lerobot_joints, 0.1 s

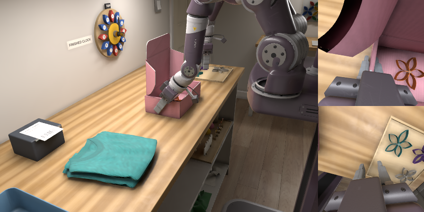R joints 22 37 8 106 1 29 -54, 427 -337 88, 0 1 -100, 51 -86 -1, 39. L joints -18 26 46 101 27 -28 -11, 477 107 30, 58 4 -82, 0 -100 -6, 15. Torso joints 733. Base. Camera 46 940 492, 41 -80 -43, -89 -45 -3
{"right_j1.pos": 22.2, "right_j2.pos": 36.6, "right_j3.pos": 8.4, "right_j4.pos": 105.5, "right_j5.pos": 1.0, "right_j6.pos": 29.5, "right_j7.pos": -53.5, "right_grip.pos": 41, "left_j1.pos": -17.6, "left_j2.pos": 26.1, "left_j3.pos": 45.5, "left_j4.pos": 100.8, "left_j5.pos": 27.1, "left_j6.pos": -28.5, "left_j7.pos": -11.4, "left_grip.pos": 16, "t1.pos": 732.8, "forward.pos": 0.0, "left.pos": 0.0, "turn_left.pos": 0.0}

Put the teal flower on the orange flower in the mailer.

{"right_j1.pos": 26.1, "right_j2.pos": 40.3, "right_j3.pos": 7.7, "right_j4.pos": 100.9, "right_j5.pos": 0.5, "right_j6.pos": 30.8, "right_j7.pos": -58.3, "right_grip.pos": 41, "left_j1.pos": -17.8, "left_j2.pos": 26.8, "left_j3.pos": 45.8, "left_j4.pos": 100.3, "left_j5.pos": 27.3, "left_j6.pos": -29.6, "left_j7.pos": -11.4, "left_grip.pos": 14, "t1.pos": 732.6, "forward.pos": -0.1, "left.pos": 0.0, "turn_left.pos": 0.0}
